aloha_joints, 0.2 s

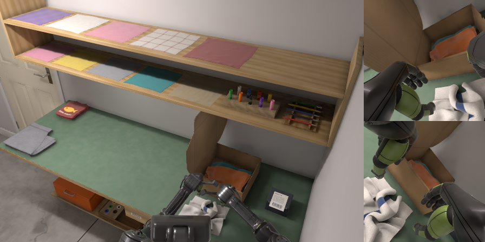R joints 78 5 -78 78 40 -71 51, 583 96 167, 13 -1 -99, 92 38 12, 43, tips 15 18 125, 21 76 125, 4 76 125, -13 77 122, -28 78 109. L joints 40 14 -16 103 -1 -101 36, 581 228 172, 14 -1 -99, -90 -41 -13, 43, tips 15 -18 124, 21 -76 126, 4 -76 125, -13 -76 122, -28 -78 109. Torso joints 439. Base. Camera -407 -263 1384, 70 42 -58, 52 -85 0
[0.699, 0.236, -0.277, 1.801, -0.017, -1.756, 0.634, 0.45, 0.015, -0.018, 0.124, 0.021, -0.076, 0.126, 0.004, -0.076, 0.125, -0.013, -0.076, 0.122, -0.028, -0.078, 0.109, 1.358, 0.082, -1.357, 1.360, 0.706, -1.245, 0.891, 0.45, 0.015, 0.018, 0.125, 0.021, 0.076, 0.125, 0.004, 0.076, 0.125, -0.013, 0.077, 0.122, -0.028, 0.078, 0.109, 0.439, 0.000, 0.000, 0.000]

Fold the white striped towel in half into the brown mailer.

[0.685, 0.242, -0.273, 1.815, -0.015, -1.755, 0.633, 0.46, 0.015, -0.017, 0.124, 0.021, -0.076, 0.126, 0.004, -0.077, 0.125, -0.013, -0.077, 0.122, -0.028, -0.079, 0.109, 1.353, 0.086, -1.360, 1.375, 0.699, -1.249, 0.900, 0.46, 0.015, 0.018, 0.125, 0.021, 0.077, 0.125, 0.004, 0.077, 0.125, -0.013, 0.077, 0.122, -0.028, 0.079, 0.109, 0.439, 0.000, 0.000, 0.000]
